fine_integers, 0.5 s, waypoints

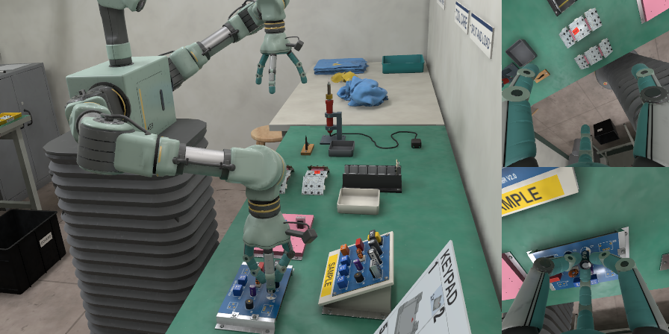R 526 -436 63, 0 0 -100, -70 -72 0, 15, tips 0 -15 146, 13 8 146, -14 8 147. L 417 212 311, 0 0 -100, 0 -100 0, 142, tips 0 82 147, 71 -41 147, -71 -41 147. Base. Camera 753 -1245 637, -27 89 -37, 96 26 -8
52575,-43602,6341,-29063,11821,30,1519,0,-1534,14639,1340,799,14615,-1374,791,14665,41706,21189,31087,31401,-11,-5,14210,0,8201,14657,7109,-4105,14653,-7111,-4101,14653,0,0,0

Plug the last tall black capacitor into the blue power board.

52480,-43545,5475,-29061,11822,31,8,0,-1372,14566,1146,726,14525,-1103,594,14524,41718,21177,31084,31397,-9,-11,14210,0,8202,14656,7109,-4105,14653,-7111,-4101,14653,-5,8,0
